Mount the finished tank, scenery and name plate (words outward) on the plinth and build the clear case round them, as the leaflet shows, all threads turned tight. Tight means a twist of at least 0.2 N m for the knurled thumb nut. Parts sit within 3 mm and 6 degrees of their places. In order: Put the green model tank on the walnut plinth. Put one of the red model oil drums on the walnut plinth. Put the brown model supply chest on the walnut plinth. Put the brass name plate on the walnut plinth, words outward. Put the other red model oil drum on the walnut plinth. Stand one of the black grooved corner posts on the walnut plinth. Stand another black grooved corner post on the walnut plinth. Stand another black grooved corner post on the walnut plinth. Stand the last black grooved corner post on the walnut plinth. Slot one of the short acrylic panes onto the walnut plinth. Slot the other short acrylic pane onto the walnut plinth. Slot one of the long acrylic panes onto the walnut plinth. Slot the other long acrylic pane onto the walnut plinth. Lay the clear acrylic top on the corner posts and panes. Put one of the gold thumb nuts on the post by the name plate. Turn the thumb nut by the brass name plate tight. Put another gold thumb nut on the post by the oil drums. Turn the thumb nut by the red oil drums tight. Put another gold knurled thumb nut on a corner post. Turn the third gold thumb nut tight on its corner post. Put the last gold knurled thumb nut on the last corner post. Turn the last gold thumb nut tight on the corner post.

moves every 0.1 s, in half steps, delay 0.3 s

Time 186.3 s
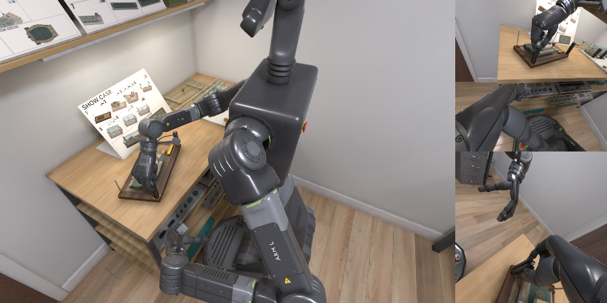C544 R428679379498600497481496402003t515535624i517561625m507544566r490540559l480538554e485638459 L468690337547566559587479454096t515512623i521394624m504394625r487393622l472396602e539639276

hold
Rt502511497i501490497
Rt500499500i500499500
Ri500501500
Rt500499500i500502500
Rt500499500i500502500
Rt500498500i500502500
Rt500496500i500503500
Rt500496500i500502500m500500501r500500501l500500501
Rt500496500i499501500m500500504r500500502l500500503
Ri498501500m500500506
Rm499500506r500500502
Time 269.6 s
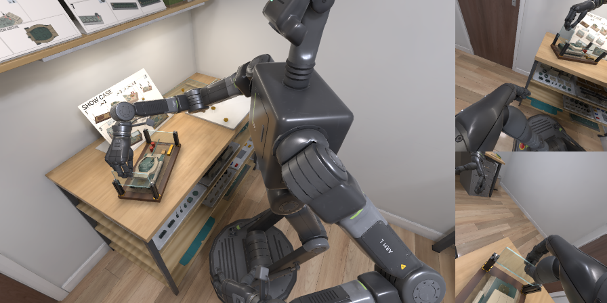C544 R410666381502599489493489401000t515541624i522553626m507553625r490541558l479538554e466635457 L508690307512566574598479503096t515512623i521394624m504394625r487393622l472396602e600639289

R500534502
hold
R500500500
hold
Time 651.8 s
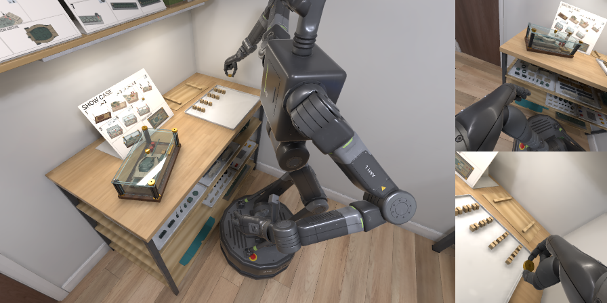C544 R502665595497600502405497532010t515530624i516565625m506544563r490542556l478542551e557556554 L522690357513566574598479502096t515512623i521394624m504394625r487393622l472396602e613639336

hold
R498498500
hold
B502503497
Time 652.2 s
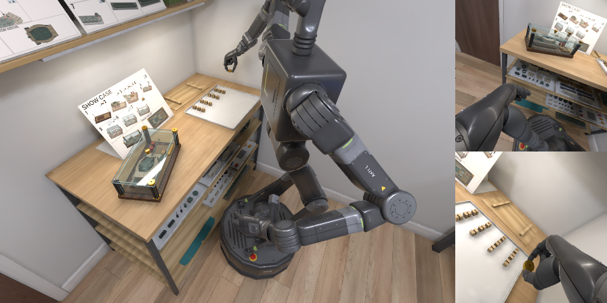C544 R502661595497600501405497532010t515530624i516565625m506544563r490542556l478542551e557553552 L522690357513566574598479502096t515512623i521394624m504394625r487393622l472396602e613639337

B506512490
B513524480
B520536471
Rt503517495m500501499r499501499 B525546463
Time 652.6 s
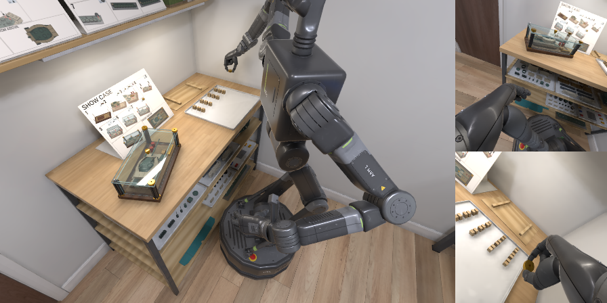C544 R503662595497600501406497533010t515530624i516565625m506544563r490542556l478542551e557553550 L520690356514566574598479501096t515512623i521394624m504394625r487393622l472396602e611639334

B528551458
B529552457
B528550459
B524544464
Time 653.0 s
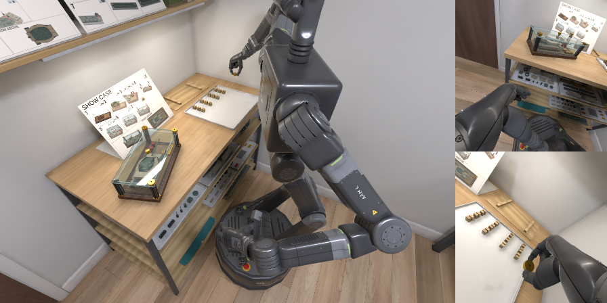C544 R511661580497600502409497541010t515530624i516565625m506545563r490543556l478542551e561552536 L507690342520566573597479492096t515512623i521394624m504394625r487393622l472396602e598639316

B520536469
B514524479
B507512490
hold
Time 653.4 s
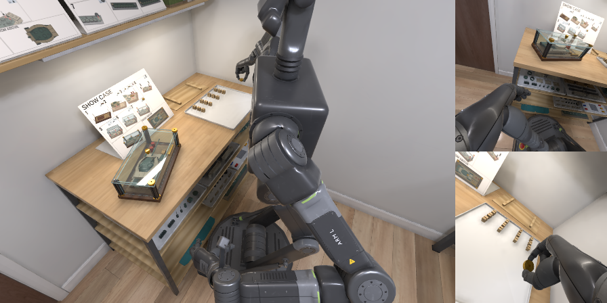C544 R520661562498600502415497552010t516530624i516565625m506545562r489543556l478542551e564553512 L487690326529566570596479480096t515512623i521394624m504394625r487393622l472396602e575639289

hold
hold
hold
hold
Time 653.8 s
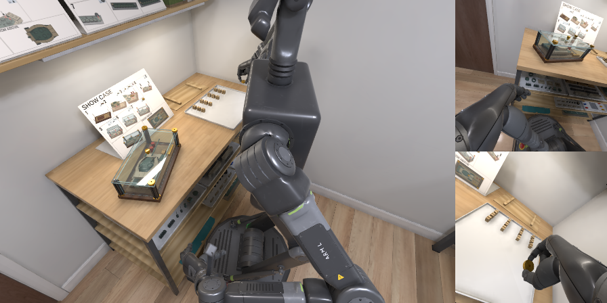C544 R522661559497600502416497554010t516530624i516565625m506545562r489543556l478542551e565553504 L483690323531566569595479478096t515512623i521394624m504394625r487393622l472396602e566639281

hold
hold
hold
R486498482500494500500
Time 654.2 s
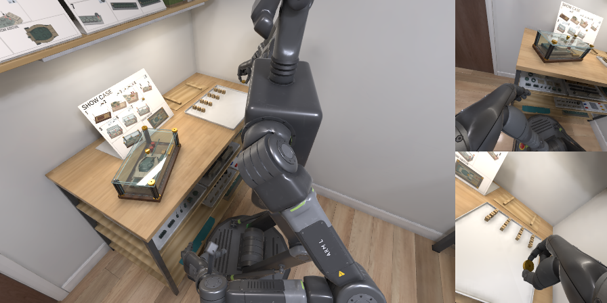C544 R522661559497600502416497554010t516530624i516565625m506545562r489543556l478542551e565553504 L483690323531566569595479478096t515512623i521394624m504394625r487393622l472396602e566639281

R469498460500488500500 L498500498
R447496432500482500500
R435496414500478500500
R427496404500474500500
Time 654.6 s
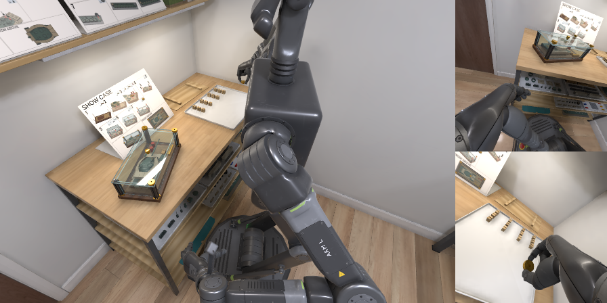C544 R521661557497600502415497552010t516530624i516565625m506545562r489543556l478542551e565553504 L483690324531566569595479478096t515512623i521394624m504394625r487393622l472396602e566639281

R427498402500474500500
R427498404500474500500
R425498405500474500500
R426498407500474500500
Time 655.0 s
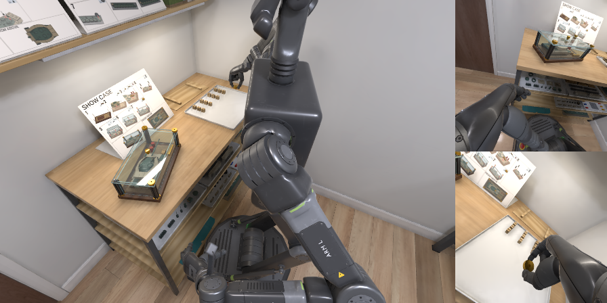C544 R508661540497600502408497538010t516530624i516565625m506545562r489543556l478542551e568552502 L483690323531566569595479478096t515512623i521394624m504394625r487393622l472396602e566639281

R425498403500474500500
R427498402500474500500
R427498404498474500500
R427498404498474500500
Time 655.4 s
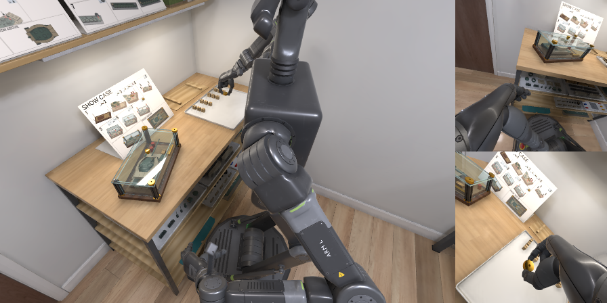C544 R494661521497600502402497521010t516530624i516565625m506545562r489543556l478542551e568554504 L483690323531566569595479478096t515512623i521394624m504394625r487393622l472396602e566639281

R427498404500472500500
R428498406500474502500
R427498404500474502500
R427498404500474500500
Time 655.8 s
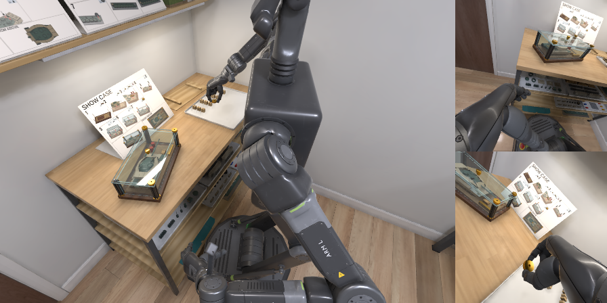C544 R478661500497600501400497501010t516530624i516565625m506545562r489543556l478542551e560561510 L483690323531566569595479478096t515512623i521394624m504394625r487393622l472396602e566639281

R427500404500474500500
R427500404500474500500
R427498404498474502500
R427498404498474500500
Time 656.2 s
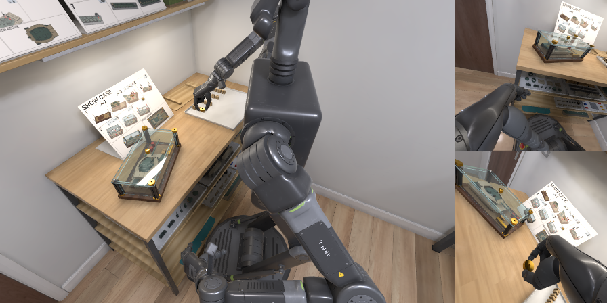C544 R466661483497600501401497485010t516530624i516565625m506545562r489543556l478542551e552570515 L483690323531566569595479478096t515512623i521394624m504394625r487393622l472396602e566639281

R426498407500474500500
R425498405500474502500
R427498404500474502500e397610463
R427498404500474502500
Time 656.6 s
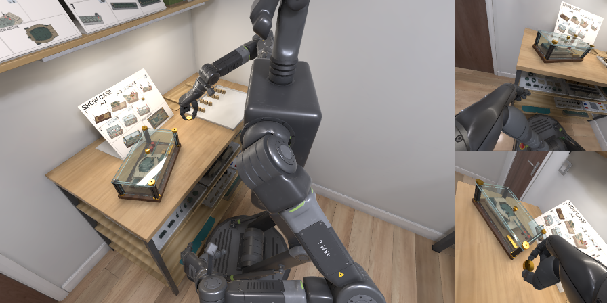C544 R450661462497600499406497465010t516530624i516565625m506545562r489543556l478542551e535603518 L483690323531566569595479478096t515512623i521394624m504394625r487393622l472396602e566639281

R427498404500474500500
R427498404500474500500
R430500406500474500500
R430500406500474502500
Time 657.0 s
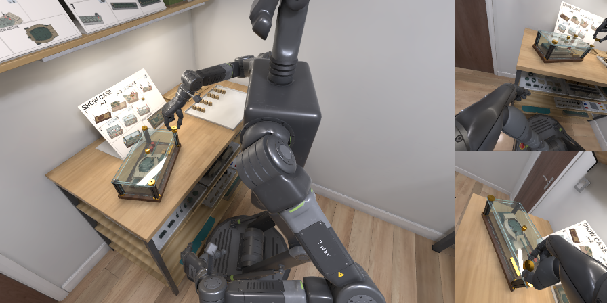C544 R437661445496600499413496451010t516530624i516565625m506545562r489543556l478542551e519619512 L483690323531566569595479478096t515512623i521394624m504394625r487393622l472396602e566639281

R430500406500474502500
R428498406500474502500
R428498408500474500500
R428498408500474500500t501517495
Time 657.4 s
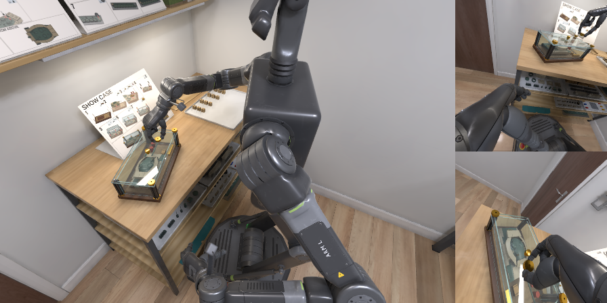C544 R422661423497600498425496434010t516530624i516565625m506545562r489543556l478542551e493630495 L483690323531566569595479478096t515512623i521394624m504394625r487393622l472396602e567639281

R430498408500476502500
R430500406498476502500
R428500406498474502500
R430504410498474502500
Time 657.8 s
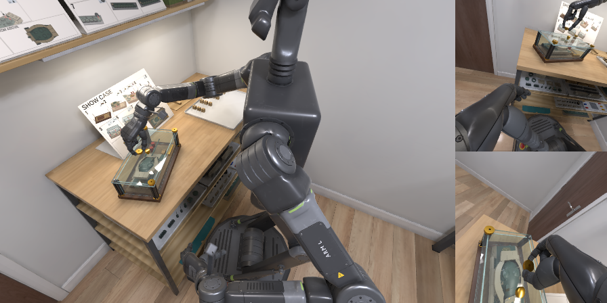C544 R409661407498600498437497422010t516530624i516565625m506545562r489543556l478542551e480631483 L483690323531566569595479478096t515512623i521394624m504394625r487393622l472396602e567639281

R435510415500476502500
R457528447500486502500
R481542478
R496534502498500502500
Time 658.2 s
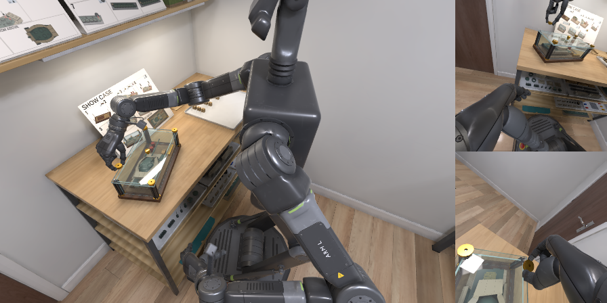C544 R395662387498600497452496412010t516530624i516565625m506545562r489543556l478542551e466627462 L483690323531566569595479478096t515512623i521394624m504394625r487393622l472396602e567639281

hold
hold
hold
R500500500
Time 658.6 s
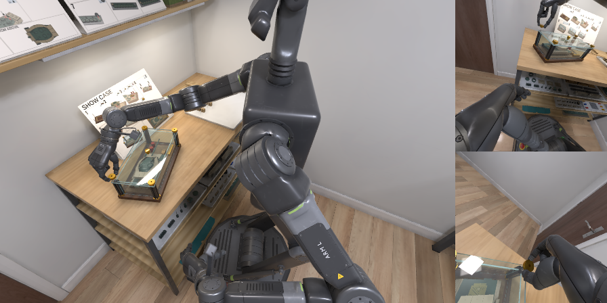C544 R391668382497600497456496410010t516530624i516565625m506545562r489543556l478542551e463627452 L483690323531566569595479478096t515512623i521394624m504394625r487393622l472396602e567639281

hold
hold
R501500506
hold
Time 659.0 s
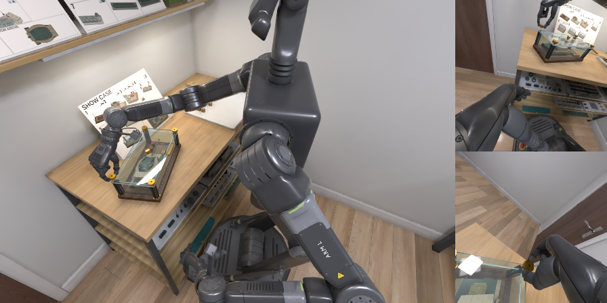C544 R391668382497600497456496410010t516530624i516565625m506545562r489543556l478542551e463627452 L483690323531566569595479478096t515512623i521394624m504394625r487393622l472396602e567639281

R501500504
hold
hold
R502500502
